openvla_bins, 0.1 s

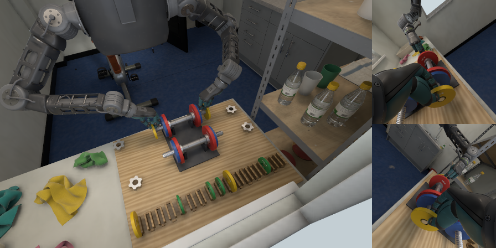R -163 9 869, 18 73 66, 91 -39 17, 6, tips 15 36 124, 24 58 125, 6 57 125, -10 43 56. L 104 -91 928, 3 65 76, 92 -32 24, 6, tips 15 -37 124, 24 -58 125, 6 -58 125, -10 -43 56. Base. Camera 788, -7 -63 -77

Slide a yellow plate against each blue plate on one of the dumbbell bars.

128 128 128 128 128 128 0 128 128 128 128 128 128 128 128 128 128 128 128 127 128 128 128 128 128 0 128 128 128 128 128 128 128 128 128 128 128 128 128 128 128
